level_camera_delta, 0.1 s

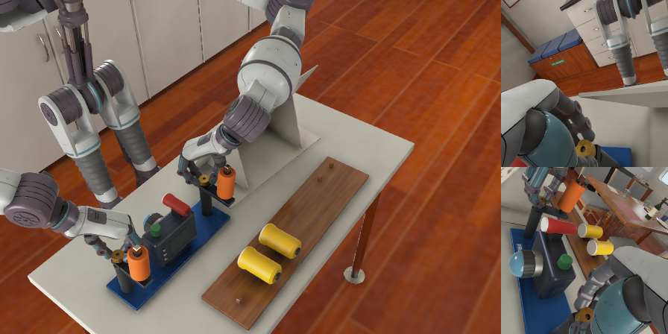R -307 927 670, 0 100 0, 99 0 16, 17, tips 25 39 153, 34 74 153, 9 79 154. L -123 926 908, 0 100 0, 99 0 -10, 19, tips 22 -38 153, 34 -76 154, 8 -77 153. Base. Camera 1080, 0 70 71, 100 0 0

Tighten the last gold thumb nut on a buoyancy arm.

R501499497500499500485t498507498i500498500m500496499 L498500499500500500485t500492498i499503499m500503499 B500500500
